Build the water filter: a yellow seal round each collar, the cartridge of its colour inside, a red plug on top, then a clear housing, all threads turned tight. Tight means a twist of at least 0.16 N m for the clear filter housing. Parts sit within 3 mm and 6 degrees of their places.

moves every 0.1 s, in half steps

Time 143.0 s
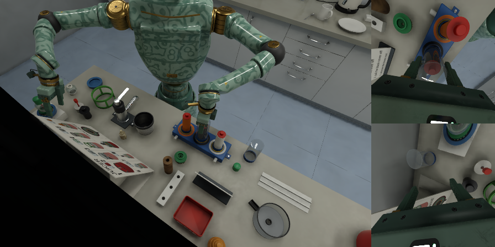C556 R359684395481594471504531595080e348632480 L523693379500600500528500596056e583621417

hold
hold
L500500502498544500500
L502500502498588500500
L502500500496604502500
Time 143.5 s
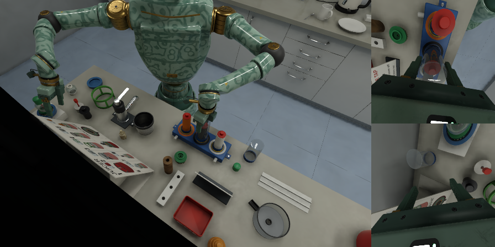C556 R359684395481594471504531595080e348632480 L523693380501600501565499576056e583623417

L500500498496606502500
L500498496494606502500
L498498496494606504500
L496498494494606504500
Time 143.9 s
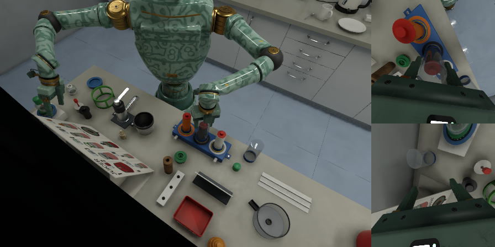C556 R359684396481594471504531595080e348632480 L524693380502600502600498509056e584628417

L496498494494608506500
L494498494494606506500
L492498494494606508500
L490498494496608508500
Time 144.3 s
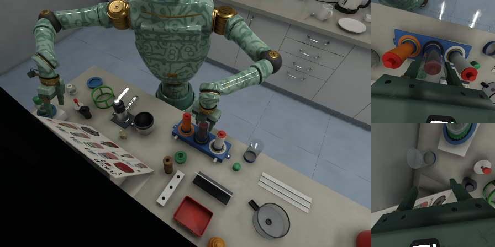C556 R359684396481594471504531595080e348632480 L525693380502600500577498436056e585633417

L488498496498608506500
L488498498498608506500
L488498498498606506500
L486498500498606504500e496534502
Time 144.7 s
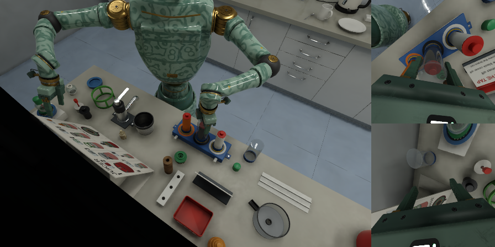C556 R359684395481594471504531595080e348632480 L525694379502600500508500400056e585638418

L486498502498608504500
L486498502498608504500
L486498504498606504500
L486498506498606504500
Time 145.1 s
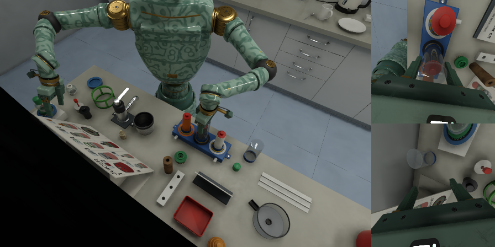C556 R359684395481594471504531595080e348632480 L525694378502600501443502418056e584643418

L488498508498606504500
L488498508496608506500
L490498510496608506500
L492498510496608506500
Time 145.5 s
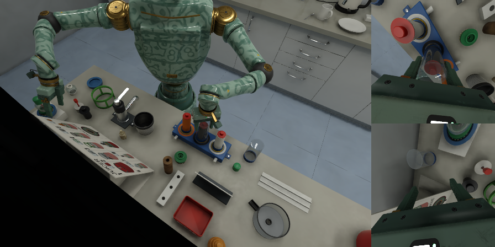C556 R359684395481594471504530595080e348632480 L524694378503600501402503482056e582648418

L494498510496608506500e496536510
L496500512498608506500e496538512
L498500512498608506500e496536512
L500500510498606506500
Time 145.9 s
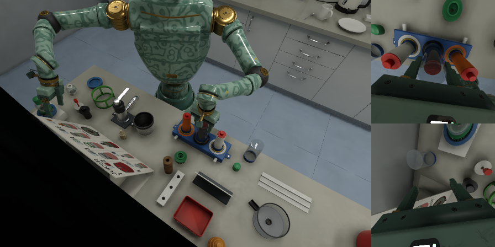C556 R359685395481594471504530595080e347632480 L523694378503600500418502558056e580654419

L502500510498606506500
L504500510498606506500
L506500508498606506500
L506500506500606504500e490536512
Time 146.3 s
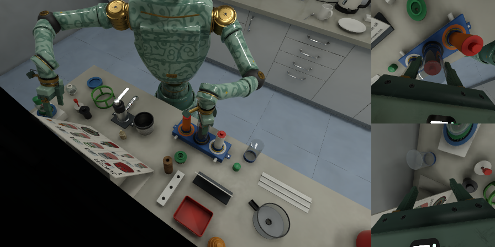C556 R359685395481594471504531595080e348632480 L522694379502600500493500600056e578659421

L508500504500600504500
L508500504500562504500
L510500502500522504500
hold
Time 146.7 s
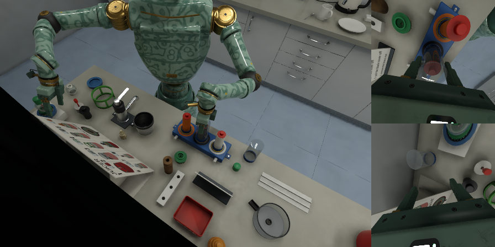C556 R359684395481594471504531595080e348632480 L522694379501600500531500595056e576663422

hold
L506500502
L504500502500500502518
L502500502
hold
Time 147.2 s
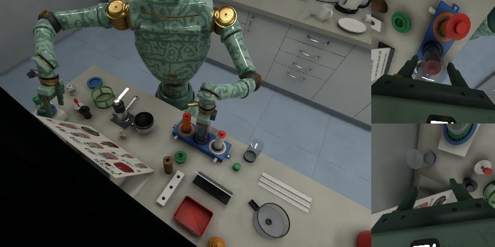C556 R359684395481594471504531595080e348632480 L522694379501600500531500595074e576663422

hold
L500498502500492502500
L500498502500454500500
L500498500502416500500
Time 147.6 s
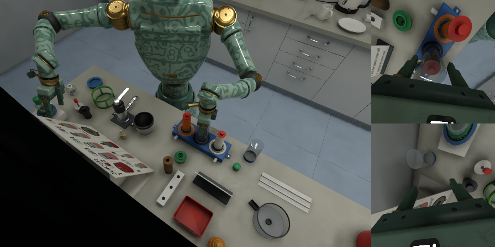C556 R359684395481594471504531595080e348632480 L522694380500600500518500598074e577663422

L500498500502396500500e512476496
L498498500502394500500
L498498502502394500500
L500498502502394500500
